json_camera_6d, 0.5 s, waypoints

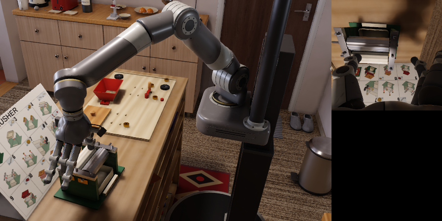R -287 161 1079, -6 83 55, -31 51 -80, 140, tips 0 -83 177, 30 125 157, 0 80 179, -30 121 160. Base. Camera 877, 4 -85 -53
{"arm": {"position": [-0.287, 0.161, 1.079], "rotation": [0.947, 0.224, -0.229, -0.314, 0.506, -0.803], "gripper": 0.140, "thumb": [0.000, -0.083, 0.177], "index": [0.030, 0.125, 0.157], "middle": [0.000, 0.080, 0.179], "ring": [-0.030, 0.121, 0.160]}, "base": [0.000, 0.000, 0.000]}

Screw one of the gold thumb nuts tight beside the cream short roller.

{"arm": {"position": [-0.269, 0.112, 1.118], "rotation": [0.947, 0.214, -0.238, -0.316, 0.500, -0.806], "gripper": 0.106, "thumb": [0.000, -0.069, 0.176], "index": [0.030, 0.125, 0.157], "middle": [0.000, 0.059, 0.178], "ring": [-0.030, 0.124, 0.157]}, "base": [0.000, 0.000, 0.000]}
